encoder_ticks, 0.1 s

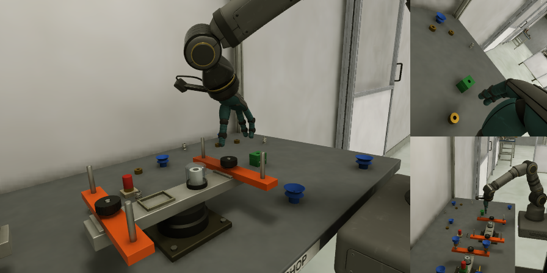R joints -34 20 0 100 -33 81 128, 423 126 114, -1 0 -100, 13 -99 0, 81, tips 13 -10 103, 18 89 104, 3 89 106. Torso joints 519. Base. Camera 58 506 247, 76 -61 -23, -63 -77 -6
1659,2272,2046,3182,1676,2970,3500,81,13,-10,103,18,89,104,3,89,106,519,0,0,2048

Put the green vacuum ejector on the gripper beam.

1737,2279,1991,3219,1660,2892,3464,81,13,-10,103,18,89,105,3,89,106,519,0,0,2048
